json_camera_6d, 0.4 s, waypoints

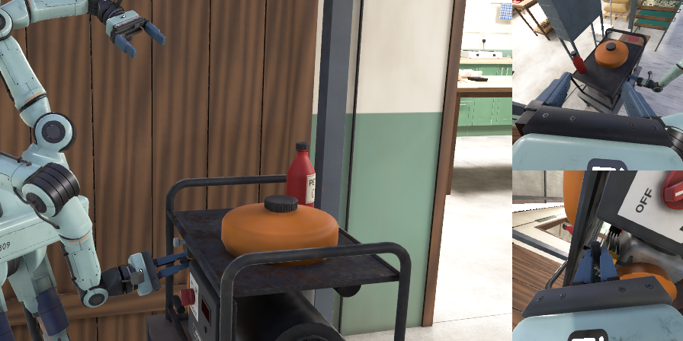R -181 223 1660, 90 -24 37, 34 92 -21, 15. L -304 -349 1885, 70 63 -33, -68 44 -59, 94. Camera 1405, 3 -97 -23
{"right": {"position": [-0.181, 0.223, 1.660], "rotation": [0.288, -0.309, -0.906, 0.335, 0.919, -0.207], "gripper": 0.015}, "left": {"position": [-0.304, -0.349, 1.885], "rotation": [0.221, -0.639, -0.737, -0.677, 0.444, -0.587], "gripper": 0.094}}

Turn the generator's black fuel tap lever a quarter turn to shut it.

{"right": {"position": [-0.177, 0.235, 1.658], "rotation": [0.310, 0.059, -0.949, 0.224, 0.965, 0.133], "gripper": 0.000}, "left": {"position": [-0.303, -0.349, 1.885], "rotation": [0.221, -0.639, -0.737, -0.677, 0.443, -0.587], "gripper": 0.094}}
